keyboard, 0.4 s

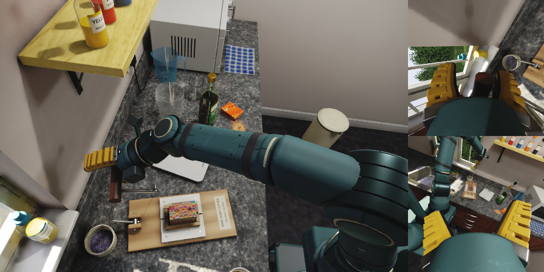R 692 331 357, -94 31 -12, -24 -38 90, 87. L -190 514 260, -81 57 -13, 56 82 9, 63. Camera 1773, 6 81 58, 100 -7 0

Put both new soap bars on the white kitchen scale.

L> d26 r17 w4 i1 q1 j1 x1
